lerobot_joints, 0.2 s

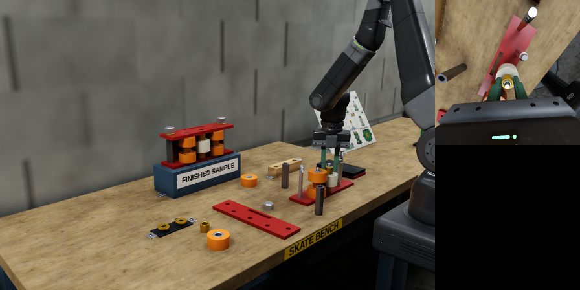R joints -2 31 113 0 36 59, 415 -52 90, 0 0 -100, -84 -54 0, 25. Torso joints 510. Base. Camera -263 1031 504, 72 -64 -26, -67 -74 -1
{"j1.pos": -2.1, "j2.pos": 31.2, "j3.pos": 112.6, "j4.pos": 0.1, "j5.pos": 36.1, "j6.pos": 59.0, "grip.pos": 23, "t1.pos": 510.2, "forward.pos": 0.0, "left.pos": 0.0, "turn_left.pos": 0.0}

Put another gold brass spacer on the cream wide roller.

{"j1.pos": -2.2, "j2.pos": 31.2, "j3.pos": 112.6, "j4.pos": 0.1, "j5.pos": 36.3, "j6.pos": 59.1, "grip.pos": 33, "t1.pos": 510.2, "forward.pos": 0.0, "left.pos": 0.1, "turn_left.pos": 0.0}
